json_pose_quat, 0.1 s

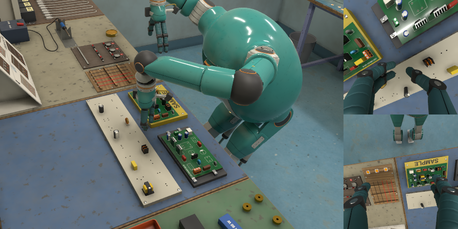R 362 -86 207, 0 0 -100, 0 100 0, 126, tips 0 -75 146, 12 74 147, -12 74 147. L 502 220 70, -3 -4 -100, 47 88 -4, 21, tips 0 19 146, 12 -19 147, -12 -19 147. Base. Camera 802 1104 834, -32 -72 -61, -93 37 5
{"right": {"position": [0.362, -0.086, 0.207], "rotation": [0.000, 0.000, 1.000, 0.000], "gripper": 0.126, "thumb": [0.000, -0.075, 0.146], "index": [0.012, 0.074, 0.147], "middle": [-0.012, 0.074, 0.147]}, "left": {"position": [0.502, 0.220, 0.070], "rotation": [0.009, -0.244, -0.970, 0.021], "gripper": 0.021, "thumb": [0.000, 0.019, 0.146], "index": [0.012, -0.019, 0.147], "middle": [-0.012, -0.019, 0.147]}, "base": [0.000, 0.000, 0.000]}

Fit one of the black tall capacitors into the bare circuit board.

{"left": {"position": [0.560, 0.205, 0.069], "rotation": [0.007, -0.368, -0.930, 0.018], "thumb": [0.000, 0.020, 0.146], "index": [0.012, -0.018, 0.146]}}
